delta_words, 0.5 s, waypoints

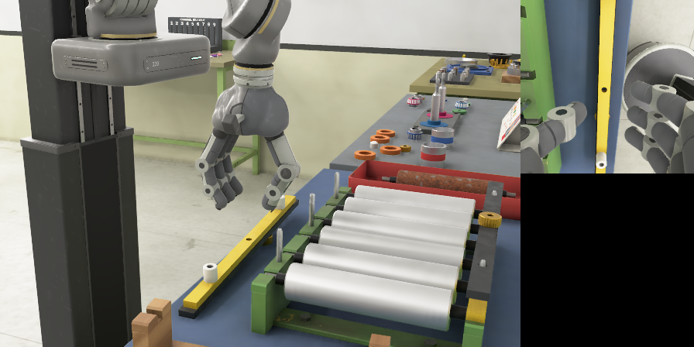R -15 317 948, -4 100 7, -93 -6 37, 47, tips 0 -36 176, 30 34 178, 0 34 178, -30 34 178. Base. Camera 1248, 0 29 96, 100 -1 0

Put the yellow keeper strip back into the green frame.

R right 1 down 31 away 1 tipaway 0 open 1t500499499i500499500m500500500r500500500 B500500500
